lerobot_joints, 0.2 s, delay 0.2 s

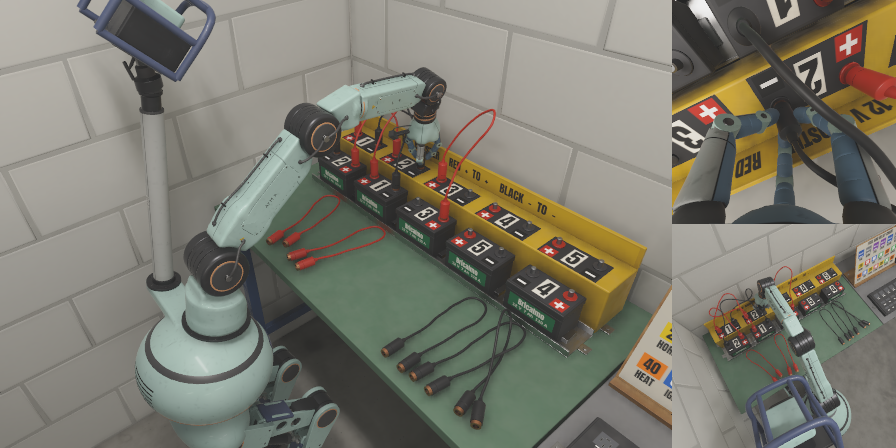R joints 3 33 51 12 76 -42, 640 19 175, 16 18 -97, 77 59 24, 18, tips 0 -14 144, 16 11 146, -14 10 145. Torso joints 126. Base. Camera -324 -903 949, 46 65 -61, 79 -61 -5
{"j1.pos": 2.6, "j2.pos": 32.6, "j3.pos": 50.8, "j4.pos": 11.6, "j5.pos": 76.2, "j6.pos": -42.0, "grip.pos": 13, "thumb_x.pos": 0.0, "thumb_y.pos": -14.3, "thumb_z.pos": 144.5, "index_x.pos": 15.8, "index_y.pos": 11.5, "index_z.pos": 145.8, "middle_x.pos": -14.0, "middle_y.pos": 9.6, "middle_z.pos": 144.7, "t1.pos": 126.4, "forward.pos": 0.0, "left.pos": 0.0, "turn_left.pos": 0.0}

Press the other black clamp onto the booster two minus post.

{"j1.pos": 2.5, "j2.pos": 32.4, "j3.pos": 50.3, "j4.pos": 11.1, "j5.pos": 77.0, "j6.pos": -41.6, "grip.pos": 3, "thumb_x.pos": 0.0, "thumb_y.pos": -17.6, "thumb_z.pos": 144.6, "index_x.pos": 12.8, "index_y.pos": 7.3, "index_z.pos": 143.9, "middle_x.pos": -13.1, "middle_y.pos": 7.4, "middle_z.pos": 143.8, "t1.pos": 126.1, "forward.pos": -0.2, "left.pos": 0.2, "turn_left.pos": 0.0}
